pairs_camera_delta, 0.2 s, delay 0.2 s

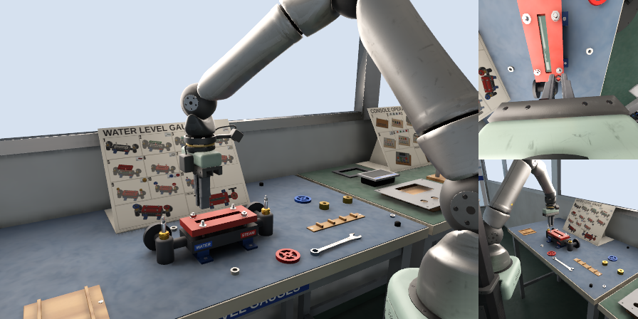R -83 95 775, 1 97 24, 52 20 -83, 12. Camera 1262, 0 -97 -24

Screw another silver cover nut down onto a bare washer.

position x=-1 y=+17 z=+1 rotation rx=+0.0 ry=-2.4 rz=-0.6 grip=-12
